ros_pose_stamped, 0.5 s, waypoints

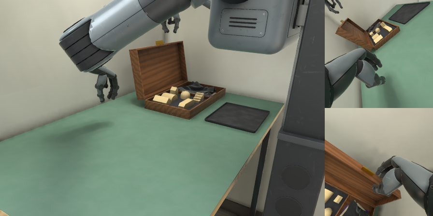R 581 -497 1115, -3 0 -100, 100 -2 -3, 31, tips 17 23 123, 26 71 125, 6 70 125, -13 40 67. L 550 7 901, -1 0 -100, 3 100 0, 30, tips 17 -24 123, 26 -70 125, 6 -70 125, -13 -40 67. Base. Camera -129 745 1224, 48 -81 -34, -85 -52 4
right_pose: {position: {x: 0.5811, y: -0.4967, z: 1.1154}, orientation: {x: -0.715, y: -0.699, z: 0.011, w: 0.008}}
right_gripper: {position: 0.0307}
right_thumb: {thumb_x: 0.0169, thumb_y: 0.0230, thumb_z: 0.1233}
right_index: {index_x: 0.0257, index_y: 0.0705, index_z: 0.1247}
right_middle: {middle_x: 0.0056, middle_y: 0.0699, middle_z: 0.1248}
right_ring: {ring_x: -0.0131, ring_y: 0.0399, ring_z: 0.0667}
left_pose: {position: {x: 0.5498, y: 0.0075, z: 0.9014}, orientation: {x: -0.013, y: -1.000, z: -0.002, w: 0.003}}
left_gripper: {position: 0.0296}
left_thumb: {thumb_x: 0.0168, thumb_y: -0.0236, thumb_z: 0.1234}
left_index: {index_x: 0.0256, index_y: -0.0698, index_z: 0.1247}
left_middle: {middle_x: 0.0056, middle_y: -0.0697, middle_z: 0.1247}
left_ring: {ring_x: -0.0131, ring_y: -0.0402, ring_z: 0.0667}
base: {forward: 0.0000, left: 0.0000, turn_left: 0.000}

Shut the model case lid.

right_pose: {position: {x: 0.6221, y: -0.4688, z: 1.0912}, orientation: {x: -0.713, y: -0.699, z: 0.043, w: 0.041}}
right_gripper: {position: 0.0212}
right_thumb: {thumb_x: 0.0169, thumb_y: 0.0286, thumb_z: 0.1233}
right_index: {index_x: 0.0256, index_y: 0.0653, index_z: 0.1244}
right_middle: {middle_x: 0.0056, middle_y: 0.0646, middle_z: 0.1245}
right_ring: {ring_x: -0.0131, ring_y: 0.0409, ring_z: 0.0667}
left_pose: {position: {x: 0.5502, y: 0.0077, z: 0.9011}, orientation: {x: -0.013, y: -1.000, z: -0.002, w: 0.004}}
left_gripper: {position: 0.0295}
left_thumb: {thumb_x: 0.0168, thumb_y: -0.0233, thumb_z: 0.1236}
left_index: {index_x: 0.0254, index_y: -0.0700, index_z: 0.1247}
left_ring: {ring_x: -0.0132, ring_y: -0.0403, ring_z: 0.0667}
base: {forward: 0.0001, left: 0.0000, turn_left: 0.000}
